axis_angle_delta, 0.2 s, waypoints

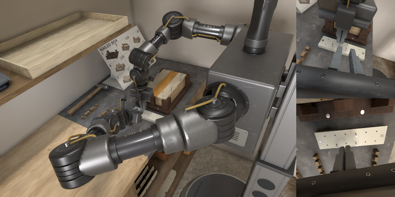R 506 23 869, 0 3 -100, -99 -17 0, 3. L 476 97 913, 15 -86 -49, -99 -16 0, 18. Base. Camera -36 672 1589, 48 -62 -62, -83 -56 -9

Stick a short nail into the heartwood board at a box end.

right position: -0.1 -0.3 5.0; rotation: -0.90 -0.06 -0.43 1.2; gripper: 0.0
left position: 0.0 -0.3 0.0
base: 0.0 0.0 0.0
